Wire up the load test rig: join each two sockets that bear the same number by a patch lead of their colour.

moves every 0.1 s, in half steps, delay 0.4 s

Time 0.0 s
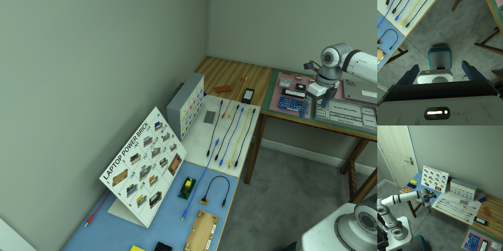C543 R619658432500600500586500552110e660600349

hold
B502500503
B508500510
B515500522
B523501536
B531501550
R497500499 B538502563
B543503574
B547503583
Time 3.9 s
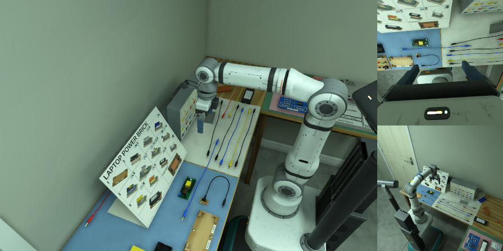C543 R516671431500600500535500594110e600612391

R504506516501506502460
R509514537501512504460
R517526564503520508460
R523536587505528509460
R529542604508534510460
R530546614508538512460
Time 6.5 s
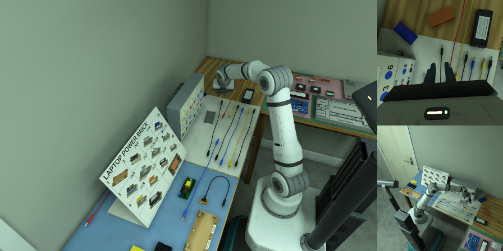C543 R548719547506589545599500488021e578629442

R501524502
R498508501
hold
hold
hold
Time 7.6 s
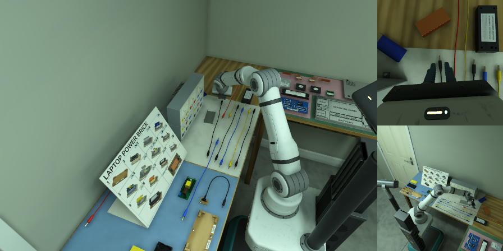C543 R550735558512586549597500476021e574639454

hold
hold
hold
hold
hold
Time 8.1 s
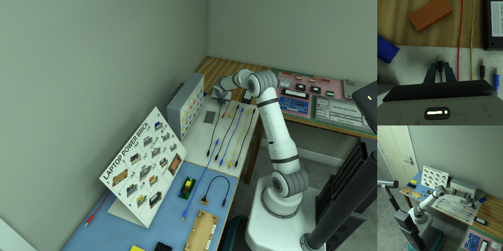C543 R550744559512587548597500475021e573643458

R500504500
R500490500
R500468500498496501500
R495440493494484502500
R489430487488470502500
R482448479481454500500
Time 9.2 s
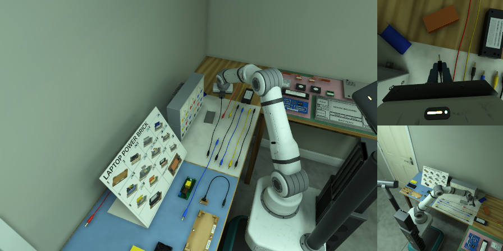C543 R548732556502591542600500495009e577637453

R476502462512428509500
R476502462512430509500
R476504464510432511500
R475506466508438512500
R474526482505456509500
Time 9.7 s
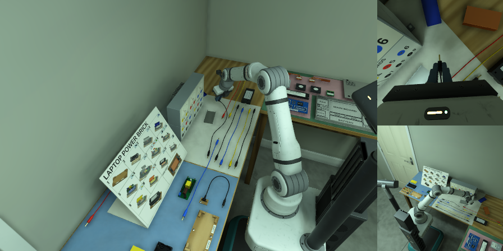C543 R541730547478592532583501556009e581633450

R475544496501476504500
R476540504
R481518507
R491504503
hold
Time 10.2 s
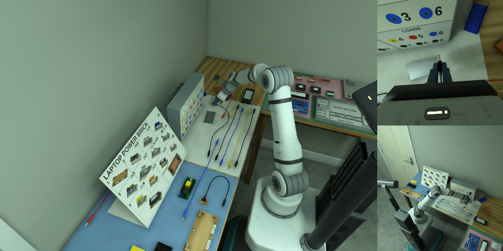C543 R535733538455587521541500591009e583633450

hold
hold
hold
hold
R491498503501500502500
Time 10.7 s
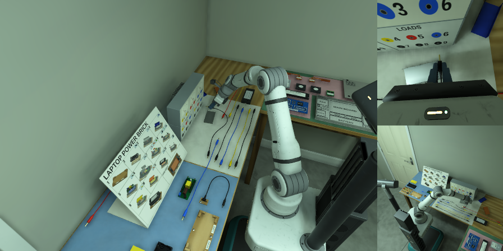C543 R531738539454587519538500593009e581636454

R481498507501498502500
R477500508501498502500
R479498507
R487498505
R496498501
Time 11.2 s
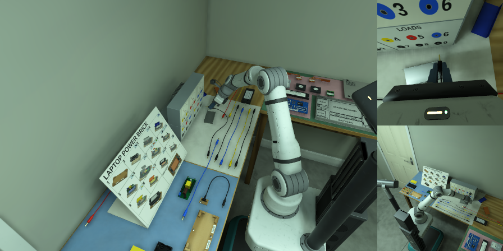C543 R531738540454587519538500593009e581636454

hold
hold
hold
hold
R497500503
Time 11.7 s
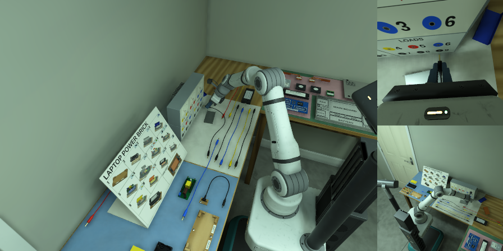C543 R526738541453586519537500593009e579638455

R496500506500502500500
R493500505
R491500503
R491500503
R491500505
R491500503
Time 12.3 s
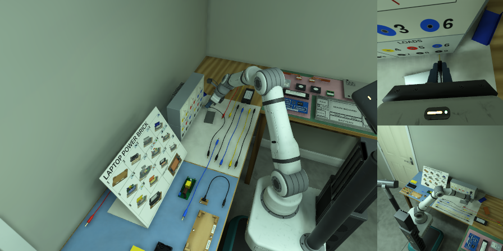C543 R526738542453586519538500593009e579638456

R491500503
hold
hold
R483500506
R474500509
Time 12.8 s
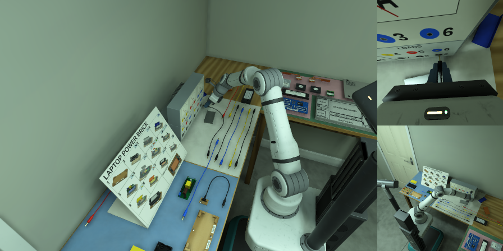C543 R524738543453586519538500592009e578639456

R466500512
R459500515
R460500514
R476500509
R489500504
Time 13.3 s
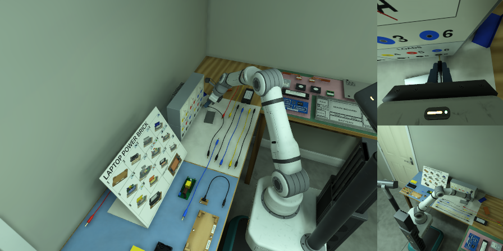C543 R524738543455587518538501593010e577640457

R494500502
R496498499
hold
hold
R496500501
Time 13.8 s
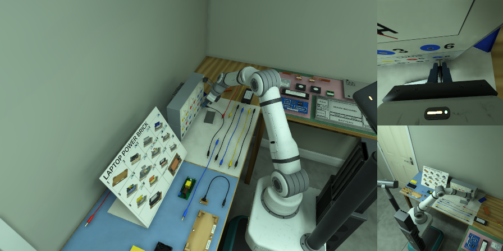C543 R521738544454587518538500593009e576641457

R500500500
R508500497
R518498496500506500500
R526496501500514500500
R532496507500524500500
R538498512499534498500
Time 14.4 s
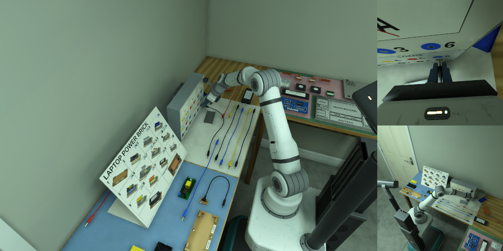C543 R521738544453586519538500593009e576640457

R538500512499540498500
R534502513500540500500
R531504514500540500500
R531506514499540498500
R531504514499540498500
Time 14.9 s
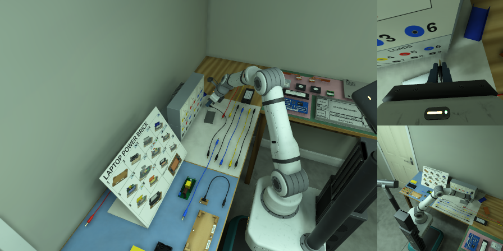C543 R528738545457586526553500585009e579637455

R531504514502540499500
R528508513502538499500
R523512511500532500500
R516518509500522500500
R510522503
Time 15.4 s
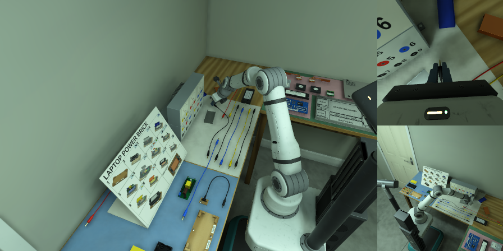C543 R537739549472587541582500557009e579635452

R504520499
R502510499
hold
R500502500
hold
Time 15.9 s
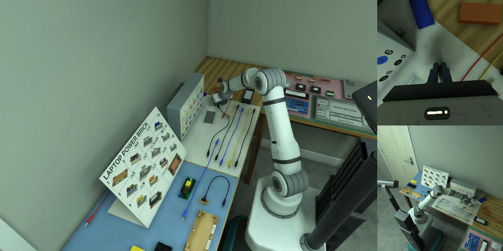C543 R542743551480586546592500539009e578637453

R500502500500500500510
hold
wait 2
R502488495
R507472485
R511464477498502501500
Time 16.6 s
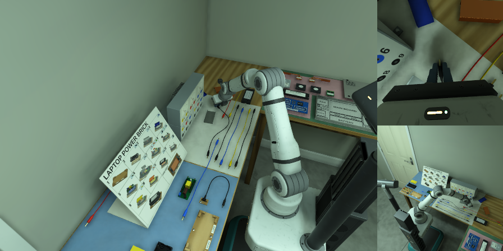C543 R542744551480586546592500539016e578637454

R510470475
R507484483500500500503
R503494490500500500500
hold
hold
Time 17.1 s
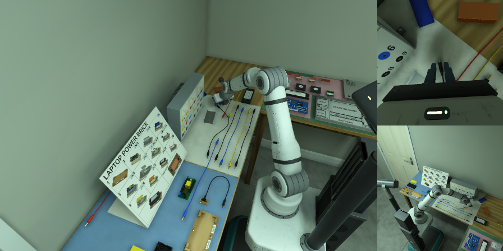C543 R543739548480587546592500539019e580633449

hold
R500498500
hold
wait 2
R498508507500490500500
R495518515502480499500
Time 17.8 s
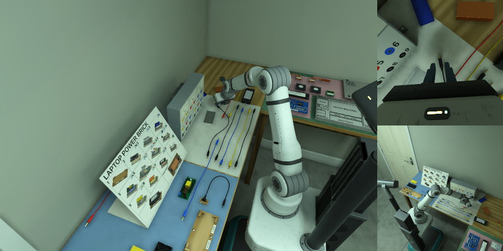C543 R544737546481587546592500538022e581632448

R495530517502480499500
R498534511500486500500
R499526504500492500500
R501514502500496500477
hold
hold
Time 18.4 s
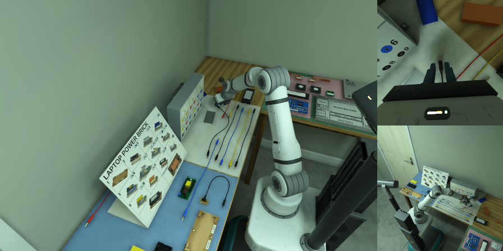C543 R543741548476586544588500548022e581634451

hold
hold
hold
R500500500
R500486500
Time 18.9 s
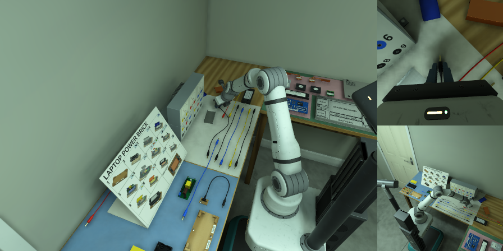C543 R543744549474586543586500552010e581636453

R499466498500498500500
R491442493500486500500
R482434485500472500500
R468452475500452500500
R459478468500438500500
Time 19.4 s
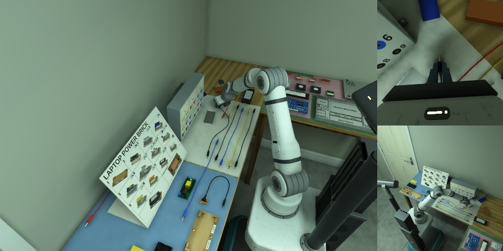C543 R543743549474587543586500551009e581636453

R457494469500434500500
R460502472500440500500
R464524483498460501500
R470542498498480501500
R475538507500492500500
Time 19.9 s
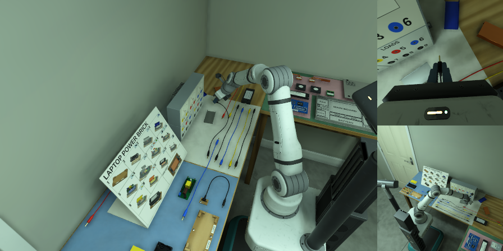C543 R537731544462587533565499576009e583632449

R483518506
R491504503
hold
hold
hold
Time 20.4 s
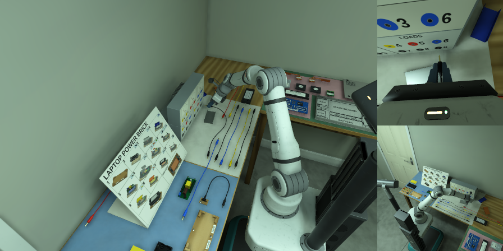C543 R528738541454587518538500593009e580637455

hold
R500500500501500502500
R498500501502500506500
R498500501503500509500
R496502501503502509500
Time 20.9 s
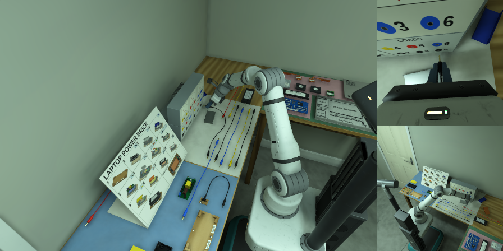C543 R527738541454587519538500593009e579638455

R494502502503502508500
R492500503
R492498503
R491498503
R491500503
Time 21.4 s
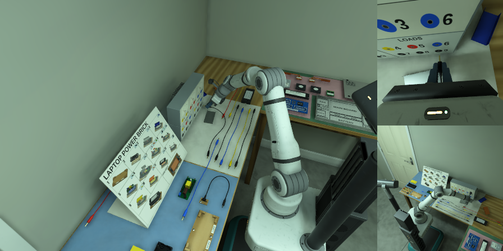C543 R526738541449583521538500592009e580638455

R492502503
R492500503
R492500503
R492500503
hold
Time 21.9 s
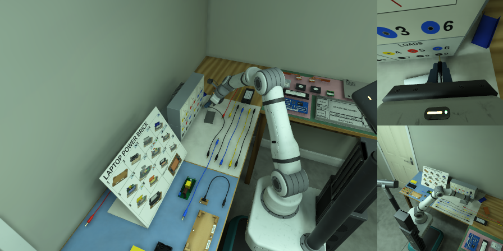C543 R524738542448583521538500592009e579638456

R499498503
hold
hold
R491498505
R482498509
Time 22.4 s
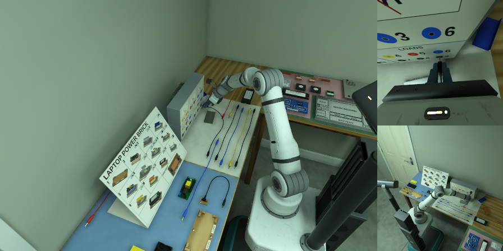C543 R522739543448583521538500592009e578639456

R476498511
R478498510
R480498509
hold
R491498505
R499498503
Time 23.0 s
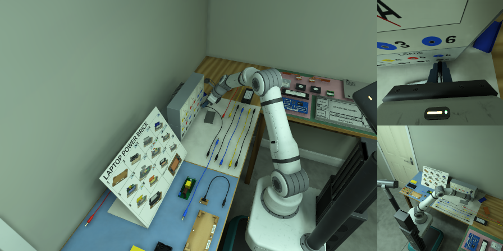C543 R520738544449584520538501592009e577640457

R501498502
hold
R501498502
hold
R501498502500500500510
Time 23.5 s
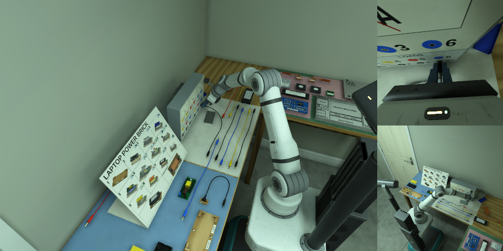C543 R520739544448583521538500592009e577640457

hold
hold
hold
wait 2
R502498499
R509488495
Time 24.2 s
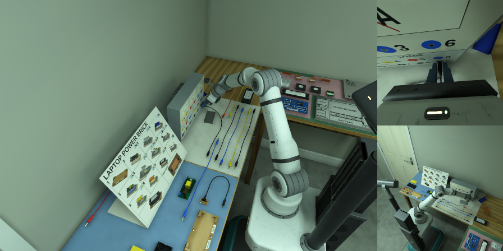C543 R520738544448583521538500593018e577640457

R519474493500502500500
R537454491499510498503
R554446489498522494500
R564458494494540489500
R566478502488554485500
R567490508486562486500
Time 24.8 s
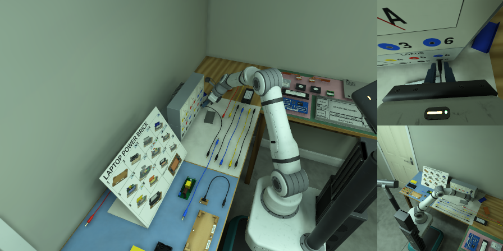C543 R522736543448583521539500592019e578639456

R567492510489564487500
R568492507490566491500
R568494507492566495500
R570496507497566499500
R570500505502566499500
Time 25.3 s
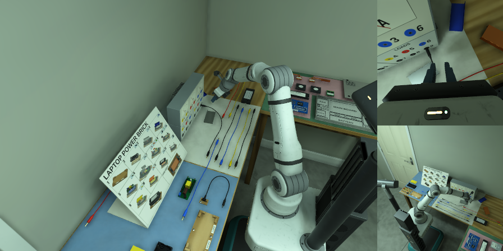C543 R538727543467589532570501571022e583630446

R569500503506566500500
R568502505511566500500
R565506504513564500500
R558514502512556498500
R543532502509542497500
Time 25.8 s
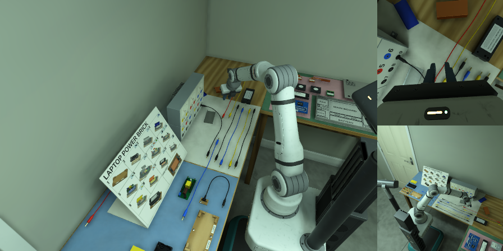C543 R556726545492592539598500519022e585628443

R528548501506526498500
R513548500504514499500
R504538501
R500522500
hold
